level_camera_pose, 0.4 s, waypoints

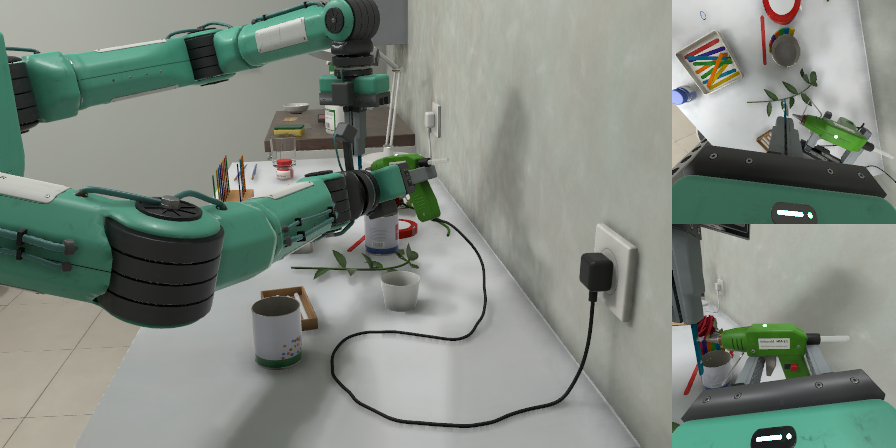R 116 257 1041, 69 3 72, 68 -37 -63, 55. L 27 217 1104, 1 100 1, 84 -1 -55, 1. Base. Camera 438, -1 30 95, 100 4 0
R529564510569503572568463437055 L507554526501600501584499445001 B500500500

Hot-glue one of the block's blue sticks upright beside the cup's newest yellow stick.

L503558545501600501593499463000
